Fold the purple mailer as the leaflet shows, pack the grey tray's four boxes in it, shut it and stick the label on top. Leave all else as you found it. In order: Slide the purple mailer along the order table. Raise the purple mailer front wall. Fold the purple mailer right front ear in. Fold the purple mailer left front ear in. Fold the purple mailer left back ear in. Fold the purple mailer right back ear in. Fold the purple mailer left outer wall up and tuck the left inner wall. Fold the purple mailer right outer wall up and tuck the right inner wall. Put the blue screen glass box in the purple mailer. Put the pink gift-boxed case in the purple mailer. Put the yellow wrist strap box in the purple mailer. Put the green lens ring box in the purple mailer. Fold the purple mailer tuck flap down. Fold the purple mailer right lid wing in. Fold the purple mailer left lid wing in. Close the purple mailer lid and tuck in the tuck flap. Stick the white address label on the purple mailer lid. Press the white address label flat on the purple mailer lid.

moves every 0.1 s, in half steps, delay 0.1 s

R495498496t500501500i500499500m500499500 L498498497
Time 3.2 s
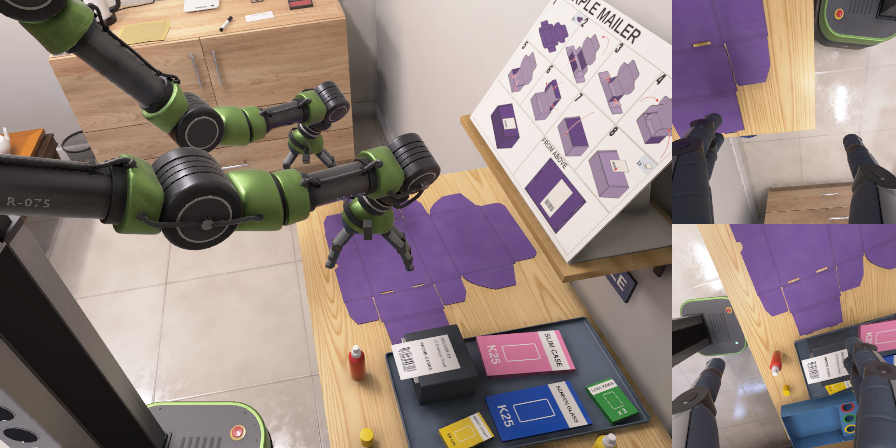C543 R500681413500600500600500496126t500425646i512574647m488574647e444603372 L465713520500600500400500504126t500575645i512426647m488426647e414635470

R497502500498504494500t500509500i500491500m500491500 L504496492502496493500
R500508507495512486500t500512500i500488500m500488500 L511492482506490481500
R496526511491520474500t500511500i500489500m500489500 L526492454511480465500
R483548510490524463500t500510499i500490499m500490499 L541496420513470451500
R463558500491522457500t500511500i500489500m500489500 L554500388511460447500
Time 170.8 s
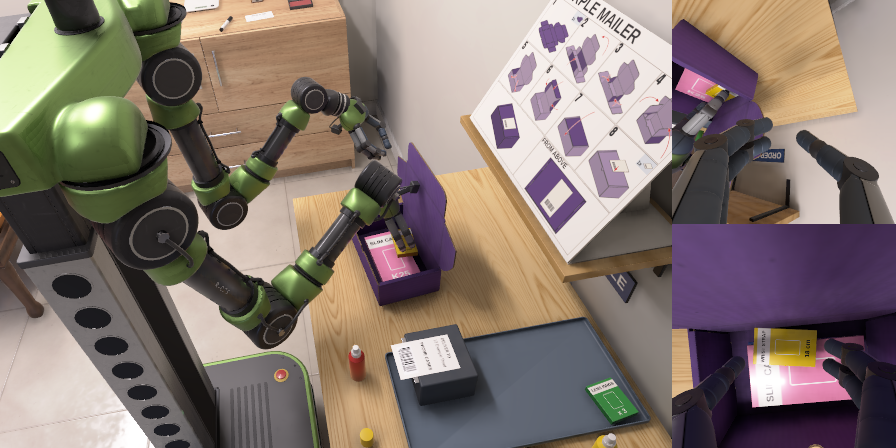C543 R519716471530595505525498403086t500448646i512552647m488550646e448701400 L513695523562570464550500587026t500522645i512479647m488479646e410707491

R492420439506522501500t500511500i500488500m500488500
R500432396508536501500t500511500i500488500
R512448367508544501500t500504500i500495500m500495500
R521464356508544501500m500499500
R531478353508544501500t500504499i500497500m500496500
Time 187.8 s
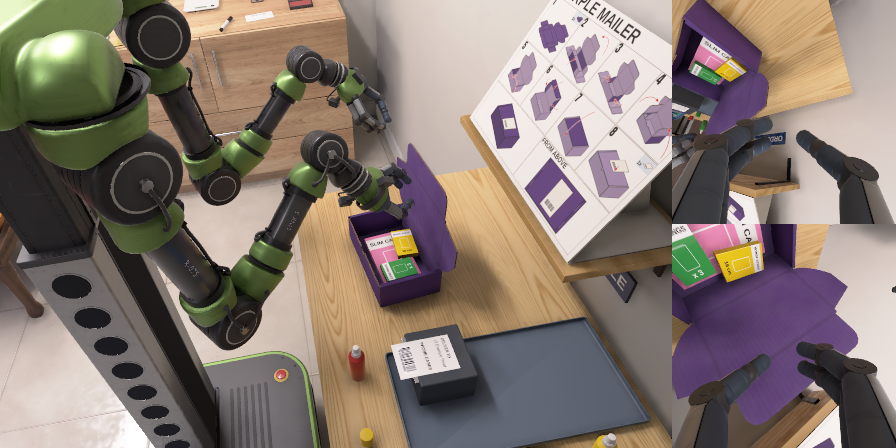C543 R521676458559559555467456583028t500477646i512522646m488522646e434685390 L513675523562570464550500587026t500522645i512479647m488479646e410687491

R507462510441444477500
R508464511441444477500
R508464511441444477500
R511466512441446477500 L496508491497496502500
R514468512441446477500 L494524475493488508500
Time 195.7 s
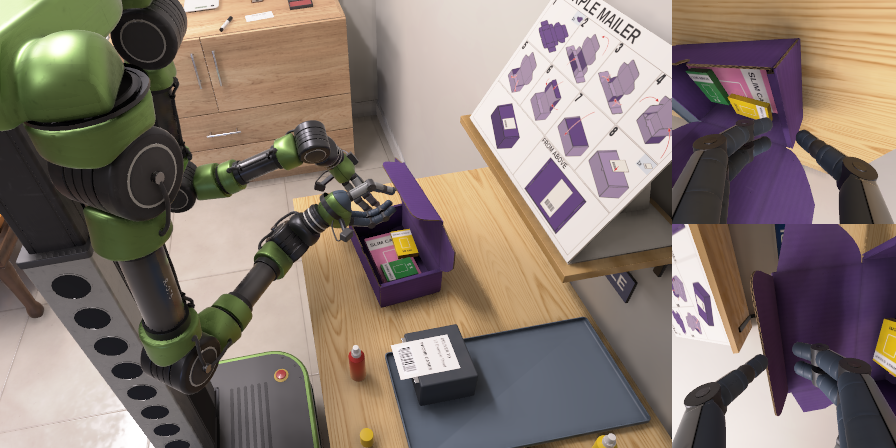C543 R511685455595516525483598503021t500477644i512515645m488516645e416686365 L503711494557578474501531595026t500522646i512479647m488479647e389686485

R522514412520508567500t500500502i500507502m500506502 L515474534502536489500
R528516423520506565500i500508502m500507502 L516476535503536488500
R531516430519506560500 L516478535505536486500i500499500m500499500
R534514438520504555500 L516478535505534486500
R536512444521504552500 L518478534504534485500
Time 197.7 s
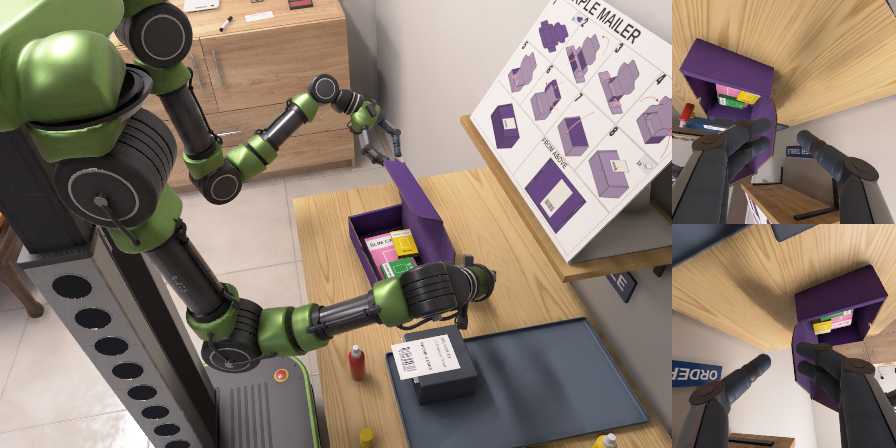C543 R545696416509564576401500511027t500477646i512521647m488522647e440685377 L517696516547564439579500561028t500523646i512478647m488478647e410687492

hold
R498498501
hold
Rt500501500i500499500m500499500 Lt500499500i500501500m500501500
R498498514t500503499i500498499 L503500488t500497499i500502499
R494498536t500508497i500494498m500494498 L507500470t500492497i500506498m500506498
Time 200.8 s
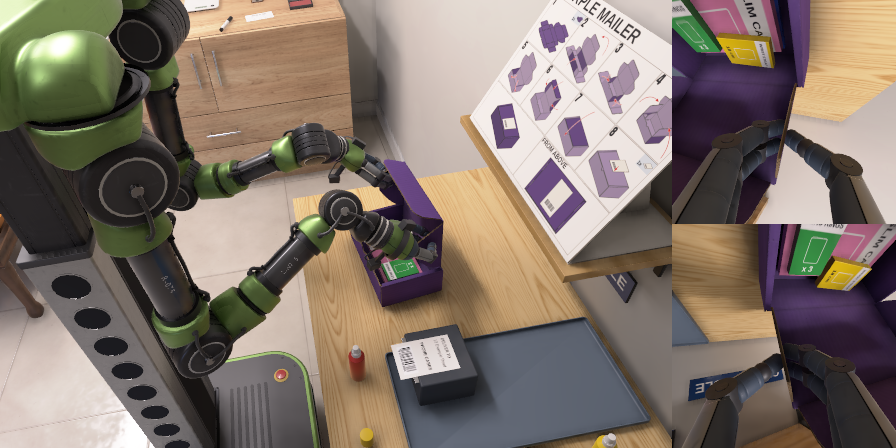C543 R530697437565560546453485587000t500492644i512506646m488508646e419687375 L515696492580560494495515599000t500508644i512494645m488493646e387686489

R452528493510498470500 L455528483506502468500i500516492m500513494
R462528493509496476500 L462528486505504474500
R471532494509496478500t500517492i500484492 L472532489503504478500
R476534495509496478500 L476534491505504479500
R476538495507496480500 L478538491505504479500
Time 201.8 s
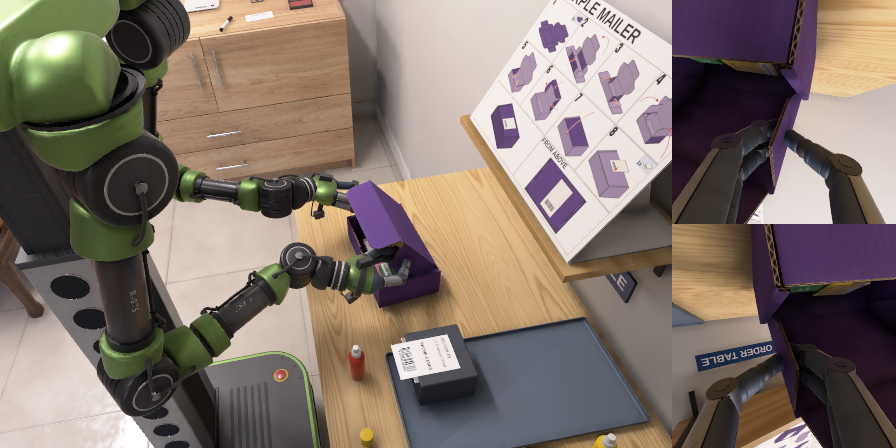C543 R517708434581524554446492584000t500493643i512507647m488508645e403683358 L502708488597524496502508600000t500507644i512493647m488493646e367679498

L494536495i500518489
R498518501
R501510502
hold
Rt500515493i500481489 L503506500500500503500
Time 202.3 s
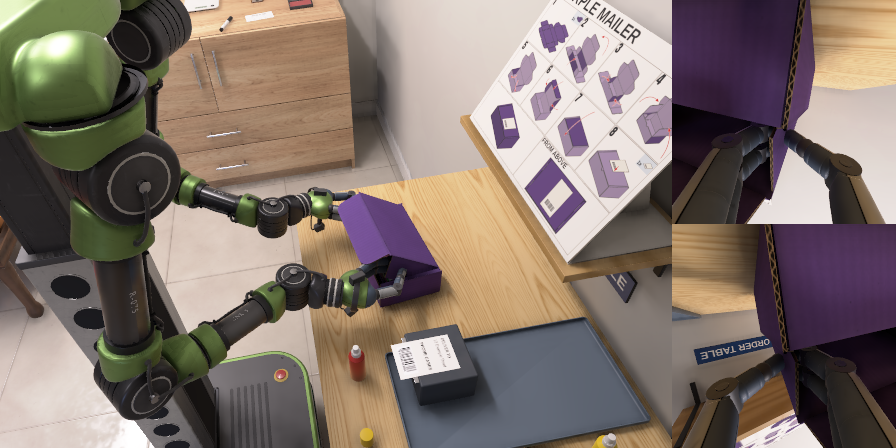C543 R516713434582515555445495583000t500493643i512507647m488508645e403683357 L500713487599515496503505600000t500507644i512493647m488493646e367679499

Rt500511495i500487493m500492497 Li500519488m500512494
Rt500503499i500496498m500498499
Rt500499500i500501500m500501500
Rt500498500i500502500m500502500
Rt500497500i500503500m500503500
Rt500496500i500505500m500505500
Rt500491501i500509500m500507501
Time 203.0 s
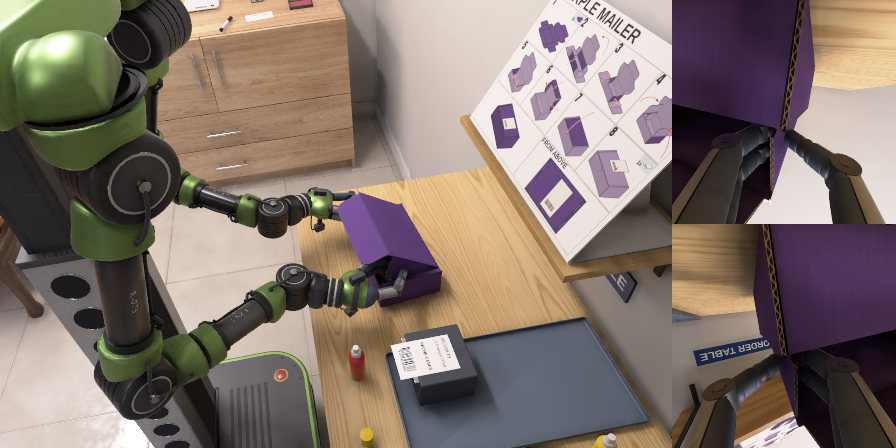C543 R516713434582517555445495583005t500489644i512511647m488511645e403683357 L501713487599515496503505600000t500507644i512493646m488493646e367679499

R500502500500500500500t500490501 Lt500485493i500520488m500512495
Rt500491501m500504501
Rt500497501
R496500498i500502500m500503501
R480494493m500502500
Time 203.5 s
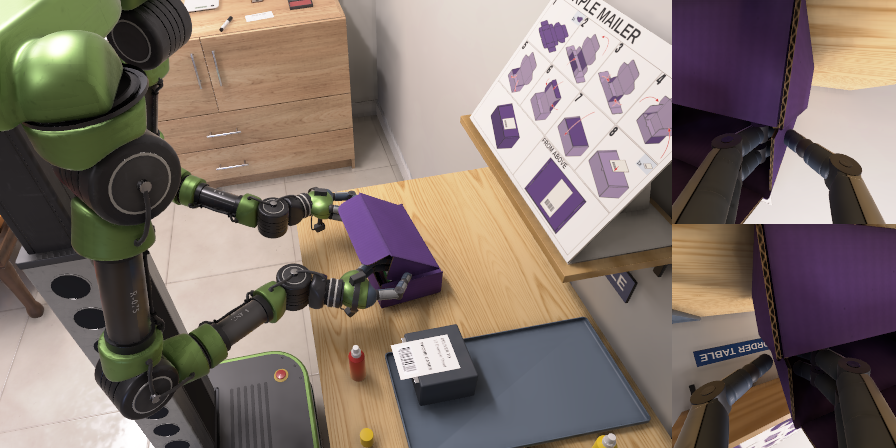C543 R516714434582516555445495583021t500479645i512518647m488517646e403683357 L501713487599515496504505600000t500507644i512493646m488492646e367679499

R457488485m500502500
R431482474
R416480463
R412478438 Li500521487
R424472424496502501500t500498500i500502500m500502500
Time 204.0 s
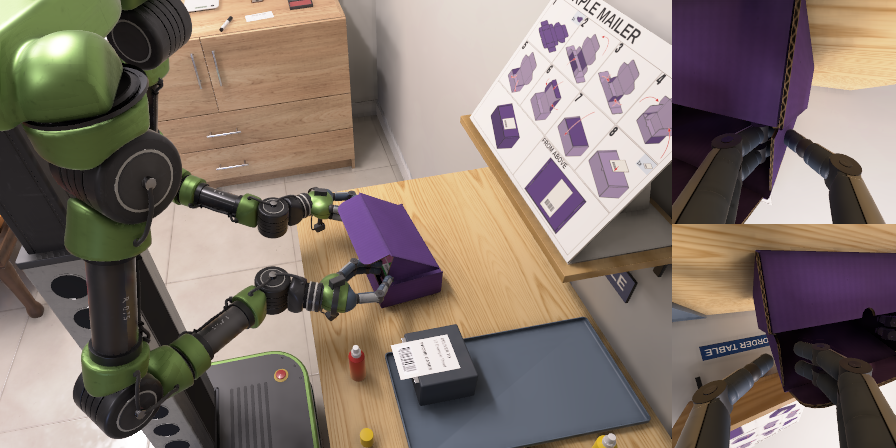C543 R502710428582517555445495583022t500480646i512519647m488519647e398677344 L501713487599515496504505600000t500507644i512493646m488492646e367679499

R455460436482506509500
R487450465466512515500t500496500i500503500m500503500
R508442491455510520500
R515442507452506523500t500496500i500504500m500504500
R513444515452496526500
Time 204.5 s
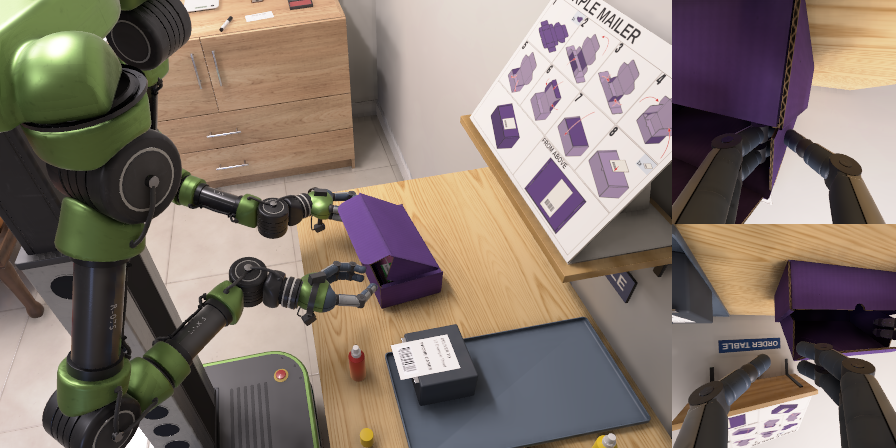C543 R497700419582537544450509586030t500476646i512523647m488522647e397674338 L501713487599515496504505600000t500507644i512493646m488492646e367679499

R511450522452488526500t500496500i500504500m500505500 Lt500486494i500522486
R508456531455478526500
R508462541455470526500t500496500i500504500m500504500
R508472551456464528500m500503500
R510478557456458528500t500497500i500503500m500503500
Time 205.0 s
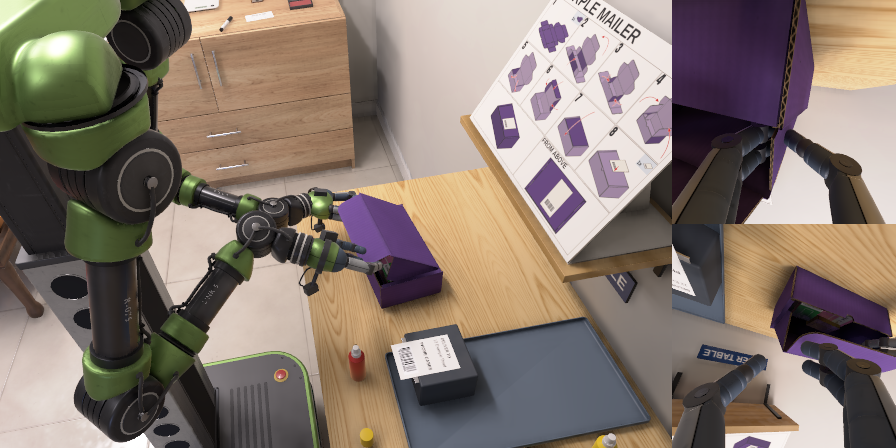C543 R499692426565566538433525570040t500471646i512528647m488528647e402681350 L501713487599515496504505600000t500507644i512493646m488492646e367679499

R511486566457452529500
R513492575457448529500
R515498581455442530500
R516502583454440532500
R516506583452438533500
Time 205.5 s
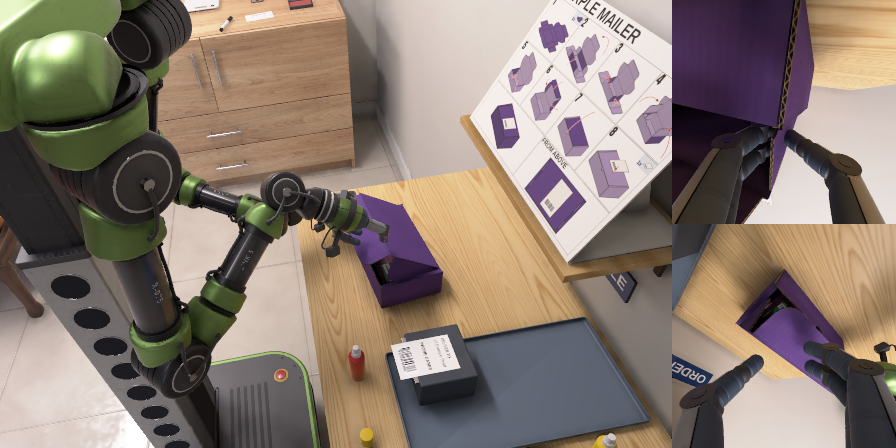C543 R501691443533589531408524530044t500469646i512529647m488530647e418687373 L501713487599515496504505600000t500507644i512493646m488492646e367679499

R515510578453438534500
R513516572454438536500
R511522562457442536500 Lt500487495i500523485m500512495
R504522546464450532500
R503520530472464523500
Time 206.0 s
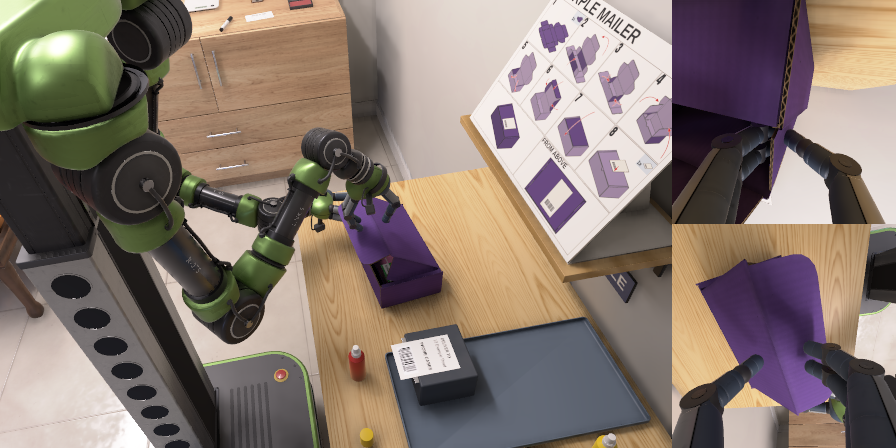C543 R503695457499600505402500482044t500469646i512529647m488530647e437684395 L501713487599515495504505600000t500507644i512493646m488492646e367679499

R501512514485478513500
hold
hold
R499500498500500500500
hold
L499500498500500500500
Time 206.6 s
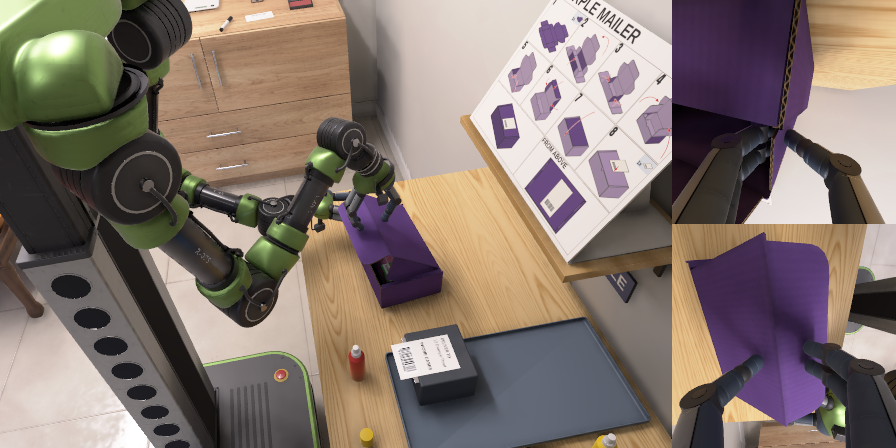C543 R503697459493600498404493472044t500469646i512529647m488530647e441683399 L501713487599515495504505600000t500507644i512493646m488492646e367679499

hold
hold
L500502500
R498498497
L499498498500500500500
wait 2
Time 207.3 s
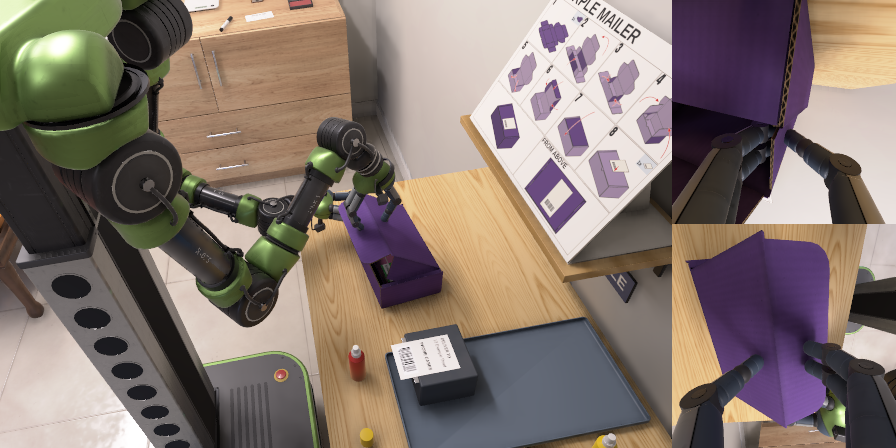C543 R503697459493600498404493473044t500469646i512529647m488530647e440683399 L501712487599514495504505600000t500507644i512494646m488492646e367679499

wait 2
Lt500494498i500512494m500506498
Lt500499500i500501500m500501500
Lt500502500i500498500m500499500
Lt500503500i500497500m500497500
Lt500504499i500497499m500496499
Lt500508500i500492500m500492500
Lt500509501i500492500
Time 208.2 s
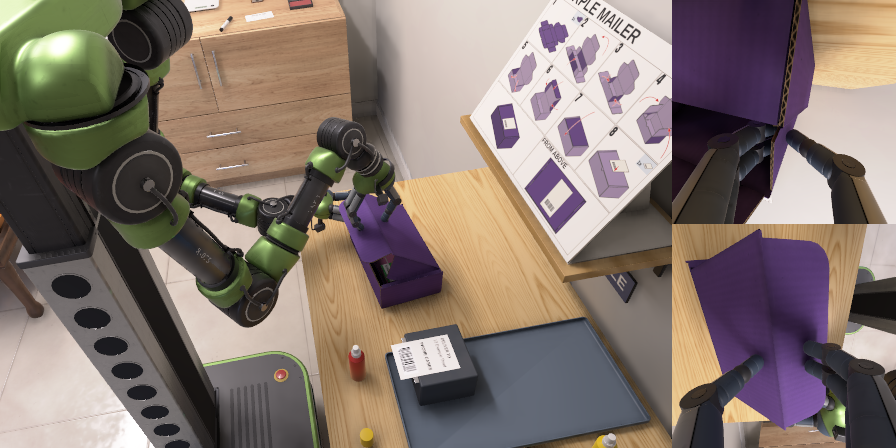C543 R503697459493600498404493473044t500469646i512529647m488530647e440683399 L501712487599514495504505600007t500513644i512489646m488488646e367679499

Ri500501499 Lt500506501
hold
Lt500501500
L488498497501500502500t500502500i500498500m500498500
L470498493501500504500
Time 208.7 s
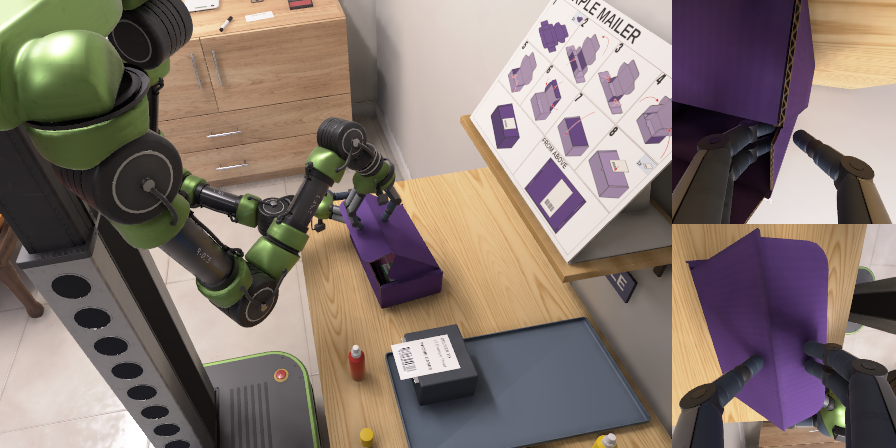C543 R503697459493600498404493473044t500469646i512530646m488530647e440683399 L501712487599515495504505600019t500519645i512482646m488482647e367679500

L443494487
L418488483
L401482493
L390476516
L418472543505494506500t500505500i500495500m500495500
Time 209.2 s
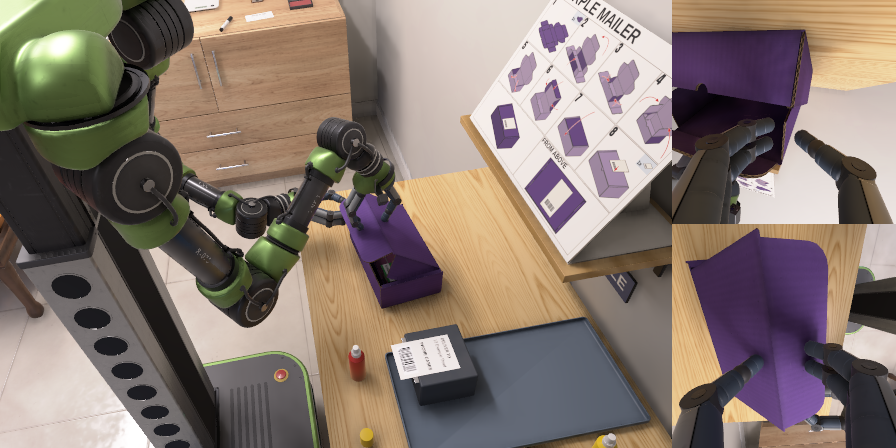C543 R503697459493600498404493473044t500469646i512530646m488530647e440683399 L484710486598517495504505600022t500520645i512481646m488481647e360671515

L475470563514484519500
L537470570521480532500t500508500i500492500m500492500
L577470565523484535500
L599472557520492535500t500507500i500493500m500493500
L607476551519502533500t500506500i500494500m500494500
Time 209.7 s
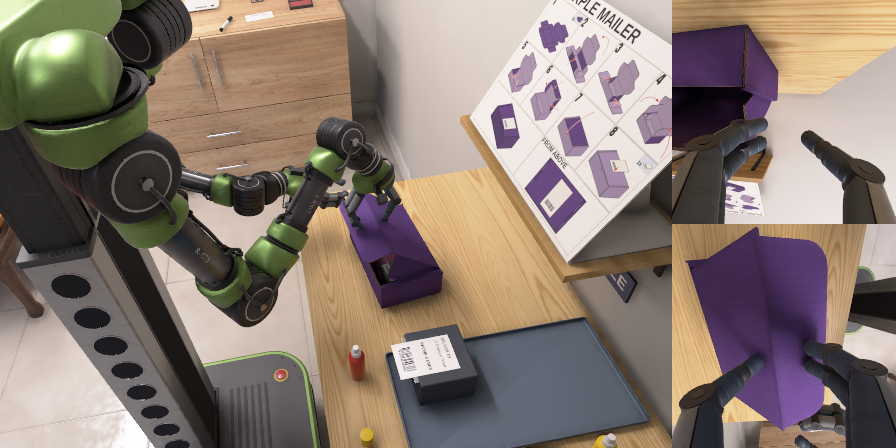C543 R503697459493600498404493473044t500469646i512530646m488530647e440683399 L489705500593536508494492600039t500529645i512473646m488473647e356673499

Rt500501500 L614480543517510533500t500507500i500492500m500493500
Rt500501499 L619486534514518532500t500506500i500493500m500493500
L623494516510526530500t500506500i500493500m500493500
L626502499505534531500
L625514480501544532500
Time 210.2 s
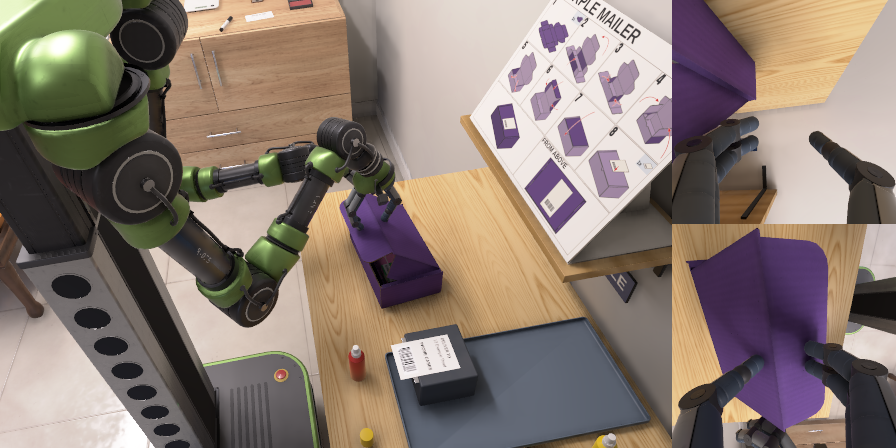C543 R503697459493600498404493473044t500469645i512530646m488530647e440683399 L515703506583556500511484598057t500538645i512463646m488463647e382684486

Rt500500501 L623526462498552534500
L615538443494558536500
L607550429491564542500
L592558420489566543500
L579562415488568544500
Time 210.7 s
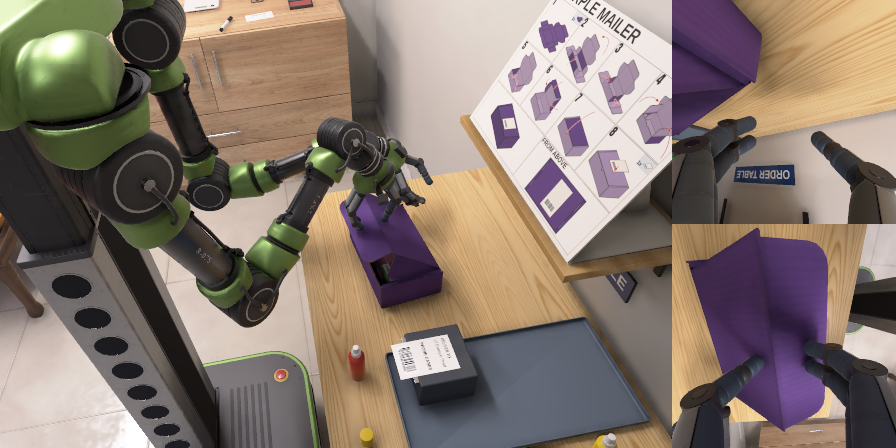C543 R503697459493600498404493473044t500469646i512530646m488530647e440683399 L540712494556575466554497584059t500539645i512462646m488462647e415686488

L558564410486570545500
Rt500499500 L538564410487570547500
L520556416488564541500
L505544429489554533500
L498528450494536522500
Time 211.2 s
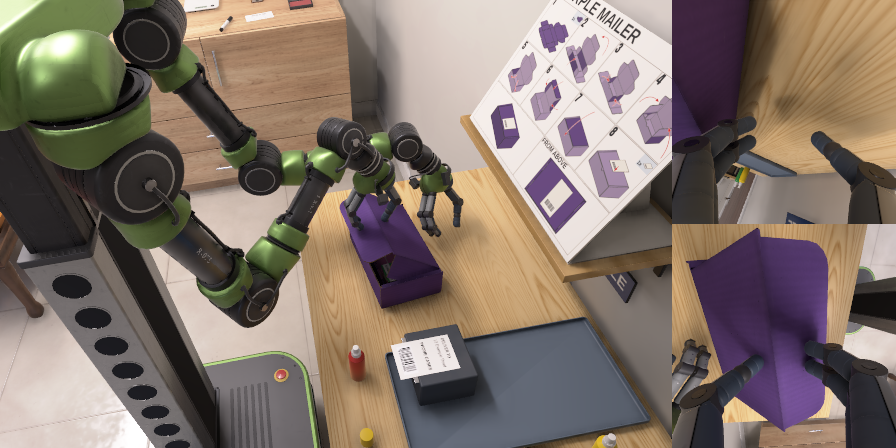C543 R503697459493600498404493473044t500469646i512530646m488530647e440683399 L548726475508581442584526549059t500539645i512462646m488462647e443678490

L494512472497520512500
hold
Rt500500499
L497500500
Rt500501499
Rt500501500 L494500499
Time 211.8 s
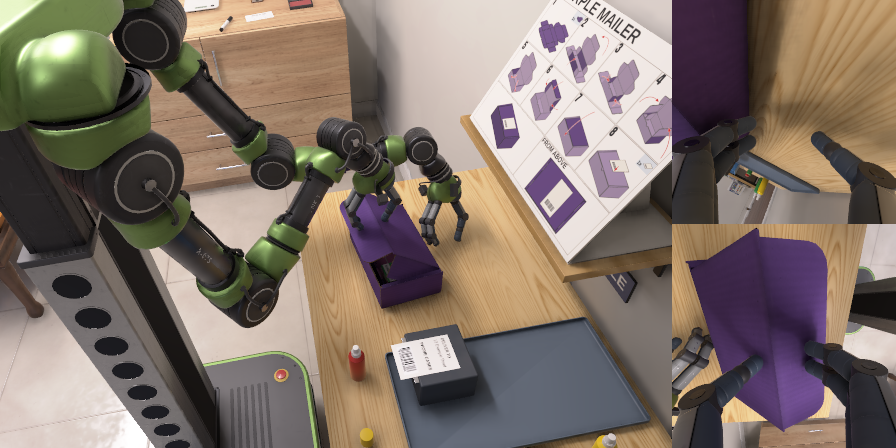C543 R503697459493600498404493473045t500468645i512530646m488530647e440683399 L548727472499581441586531541059t500539645i512462646m488462647e447676490

Rt500502500i500499500m500498500 L486498498
R499500498502500493500t500505499i500496499m500495499 L482498496
R498502497506500481500 L484498495
R496506495507500470500t500505499i500496500m500495499
R497506492510500466500i500497500
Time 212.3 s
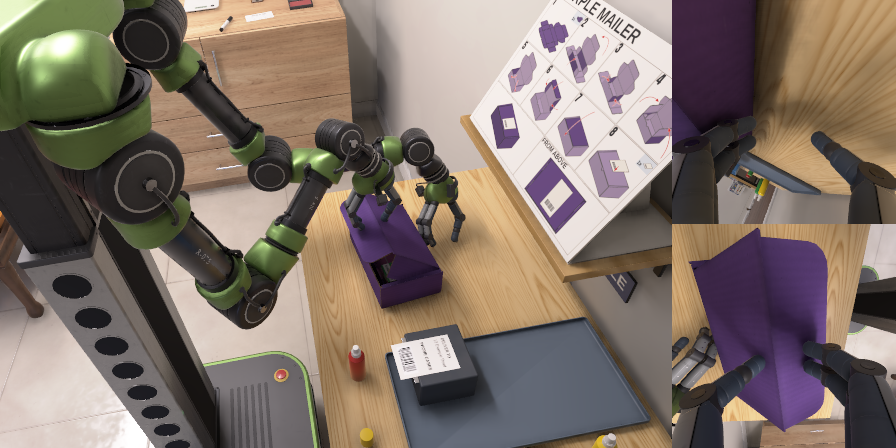C543 R503697459499600500404499473038t500472644i512527645m488527646e437684396 L545727471499581441586531541059t500539645i512463646m488462647e444677490

R498506494510500466500t500503500m500496499
R498506494510500466500t500503500i500498500m500496500
R498508497509500468500t500502500m500497500 Li500498500
R498510497509500468500t500499501i500500501m500499501
R499510498509500471500t500497501i500501501m500501501 Li500497500
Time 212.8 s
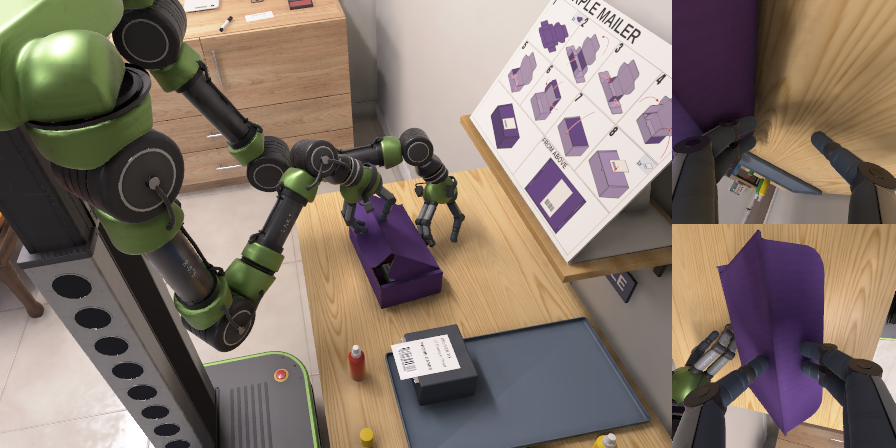C543 R503698458524597507407525474032t500476644i512525646m488525646e428686386 L545727471499581441586531541059t500539645i512463646m488462647e445677490

R497512500509500471500i500502501m500502501
R497512500507500472500t500499501i500500501m500501501
R496514498507500472500i500499500
R496516498507500472500t500501500m500499500 Li500497500
R496518498509500468500t500505499i500495499m500495499 Li500496500
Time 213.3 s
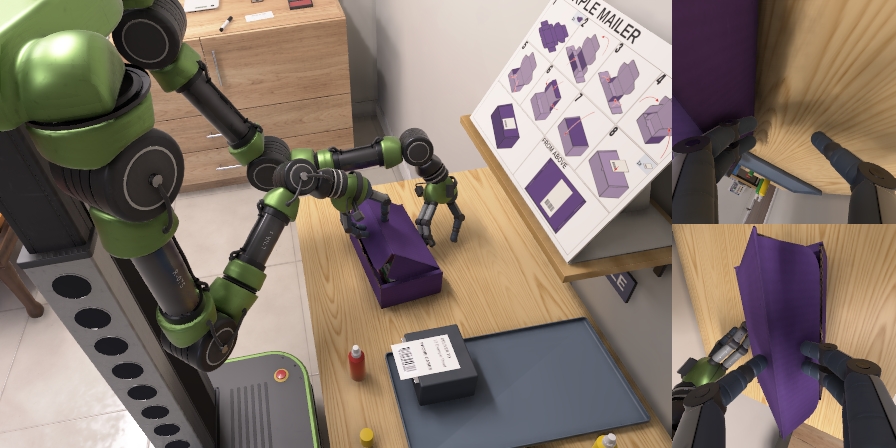C543 R503700458543589512414545476036t500473646i512526647m488526647e421687377 L545727471499581441586531541059t500539645i512463646m488462647e445677490

R495520496510500466500i500496499
R493522498510500466500m500496499
R492524496509500468500t500505499i500496499m500496499
R490526497507500472500m500496499
R490526497506500478500 Li500495501
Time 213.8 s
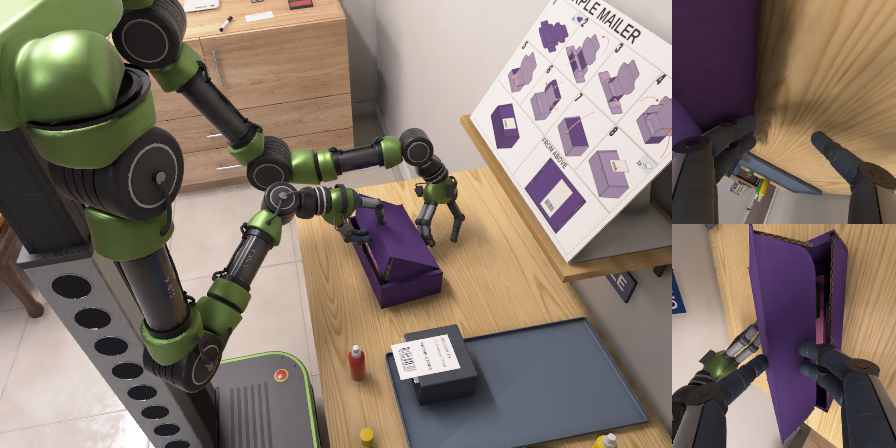C543 R503704458563575518427566479031t500475645i512524646m488524646e417686367 L545727471499581441586531541059t500539645i512463646m488462647e445677490

R490526497506500481500
R490526497500500500500t500502500i500498500m500498500
R489526496490500534500t500499500i500501500m500501500 Li500496500
R486526495484502556500
R485530496483500562500t500499500i500501500m500501500
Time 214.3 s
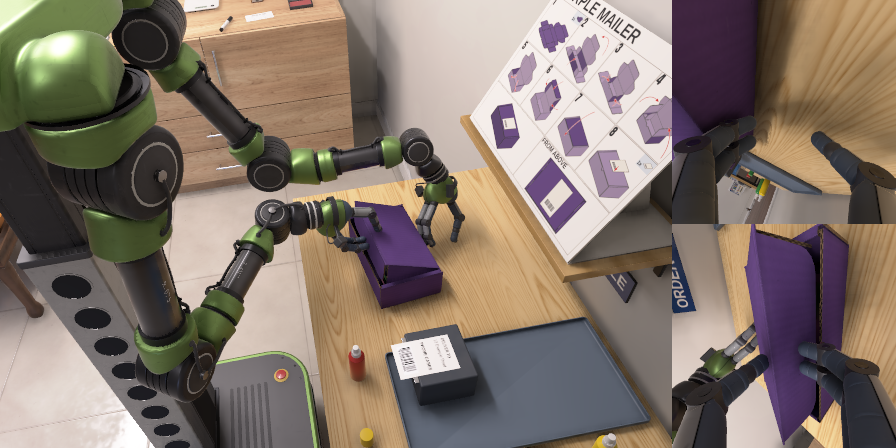C543 R500709457562577517426564479033t500475645i512524646m488525646e417686367 L545727471499581441586531540059t500539645i512462647m488462647e445677490

R485534496485498553500 Li500496499
R486532498488498544500
R492528499490498534500
R494522499493500525500
R497518500496500515500 L497498500i500498500
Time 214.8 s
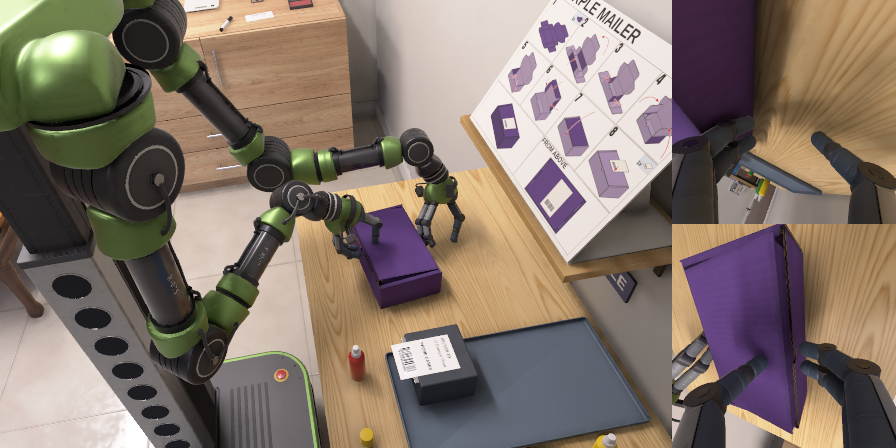C543 R497716457531595509409533474034t500473645i512525646m488525646e420687375 L545727471499581441586531541060t500539645i512460646m488462647e445677490

R497514500 Li500499500
R497512500t500502500
hold
Li500500501
Li500501500
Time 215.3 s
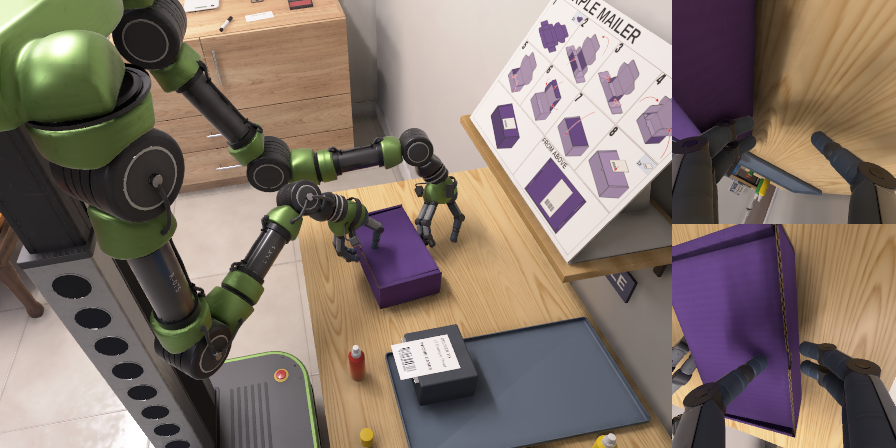C543 R497718457527596508408528474035t500473645i512525646m488525646e421687376 L545727471499581441586531541060t500539645i512461647m488462647e445677490

Rt500503500
hold
R502494499t500505500i500496500m500496500
R506476498 Li500501500
R512458489506510508500t500505500m500496500
R516448468523528521500t500504499i500497500m500497500
R519452444538544534500t500510497i500492498m500492498 L503498500
R520460426547554540500t500502500i500499500m500499500 L516498501
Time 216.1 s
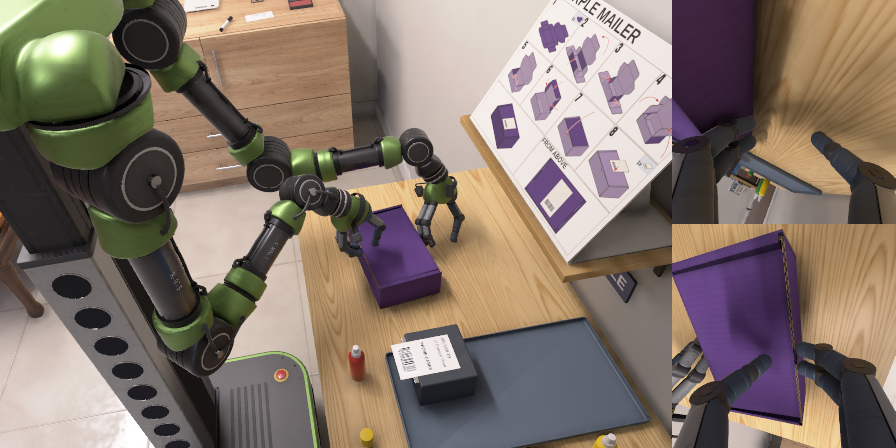C543 R499712454521597513404523484024t500479645i512520646m488520646e421687377 L545727471499581441586531541059t500539645i512462647m488462647e445677490

R520468413549558543500t500498501 L521486505500502497500t500493500i500508500m500508500
R520476406548558542500 L512460513500508490500t500488500i500512500m500512500
R520482399546560543500i500502501 L490440520499514486500t500488500i500512500m500512500
R517486395546560543500 L466430525500514483500t500488500i500512500m500513500
R513488393546560543500 L447434522501512482500t500497499i500503499m500503499
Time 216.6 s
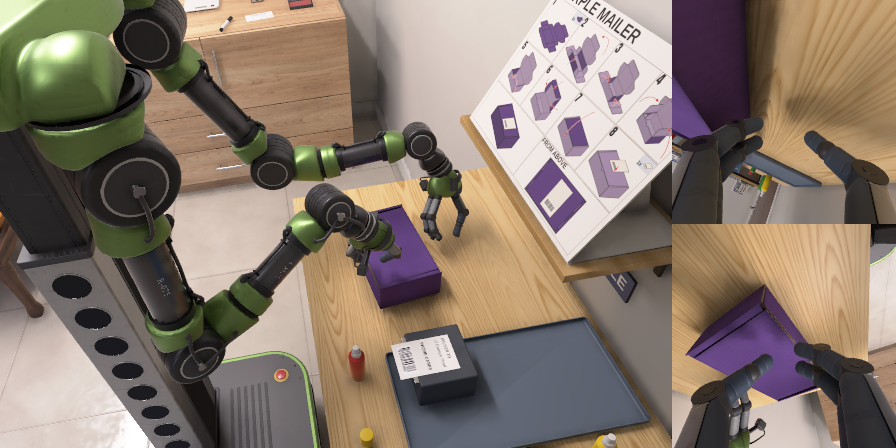C543 R504706435502590544405488529023t500479645i512520646m488519646e417687375 L547721474500581441589526536038t500528645i512473647m488473647e444677491

R512492392546560543500 L436442517502508479500t500491498i500507498m500508498
R509494391545560541500 L429450512502504479500t500499500i500501500m500501500
R507496391546558543500 L423458510500500480500t500492498i500506499m500507498
R501498390548558542500 L426464507500498480500t500501501i500500501m500501501
R497500391550558540500 L438472506500498483500t500497500i500502500m500502500
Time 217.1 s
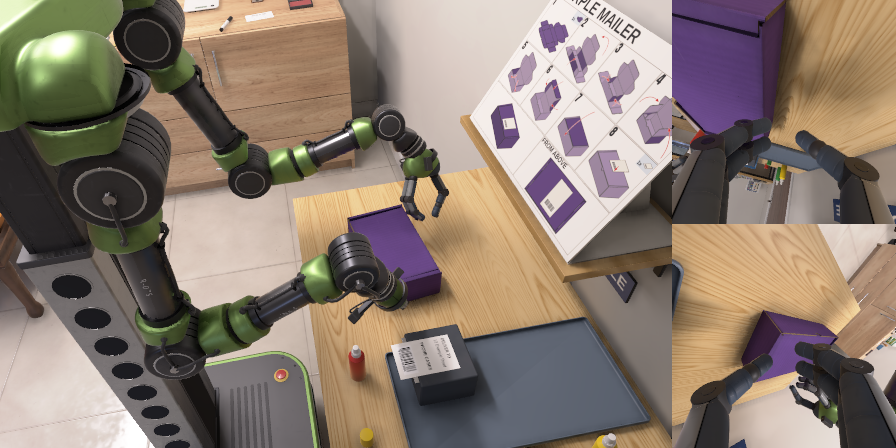C543 R506704412502569573436445554024t500479645i512520647m488519646e413687378 L533709477511581442594511533022t500519644i512480646m488481646e426684490

R491502393550556540500 L456480505t500491497i500507498m500507498
R487506398550556540500 L477490502499500496500t500499500i500501500m500501500
R483514403551556542500 L490496500t500503502i500500501m500498501
R482524411551556542500 Lt500506503m500496502
R480536423551556542500
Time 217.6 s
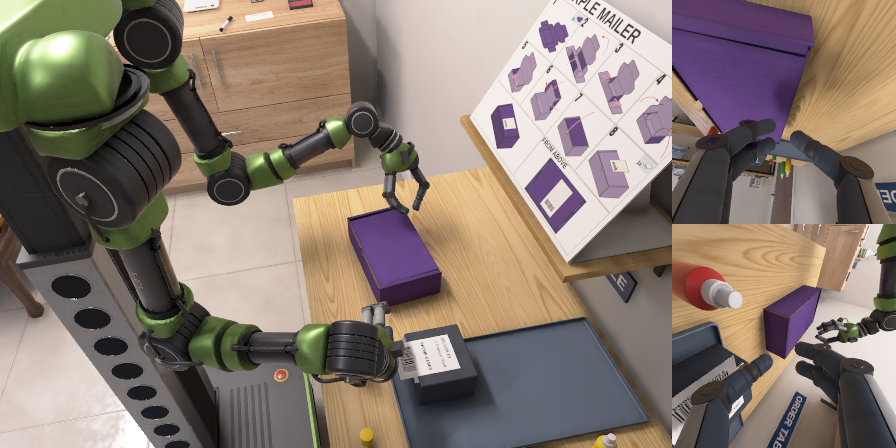C543 R505705390521540589481412544024t500479645i512520647m488520646e413686382 L526706478516580442594505534019t500518645i512482646m488482646e419686489

R482548439551554542500
R484552455547550540500
R487548472540540535500
R492534486529528526500
R495520494
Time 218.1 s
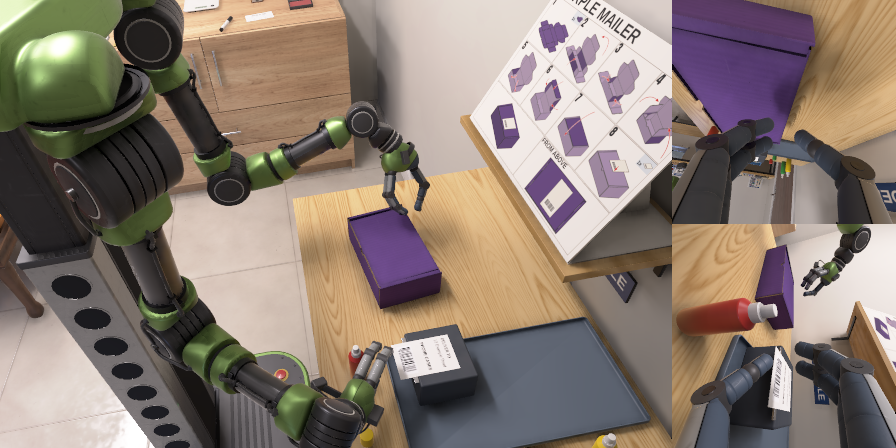C543 R502714379546518587520402509024t500479645i512520647m488520646e412686385 L526706478516580442594506534022t500520646i512481647m488481647e419686489

hold
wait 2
R498498501
hold
hold
R500498503 L498500501
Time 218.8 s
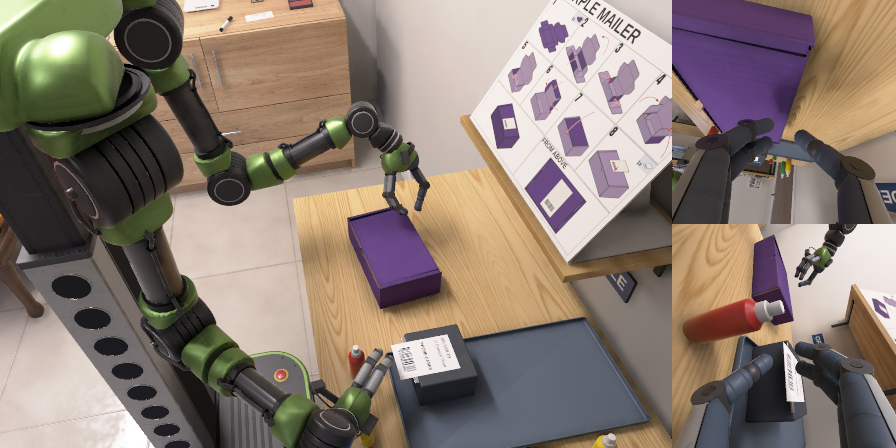C543 R502716378548516586524403505024t500479645i512520647m488520646e412686385 L526706478516580442594506534022t500520646i512481647m488481647e419686489

hold
hold
hold
R510506503
R522510506
R533510508t500503499i500497499m500498500
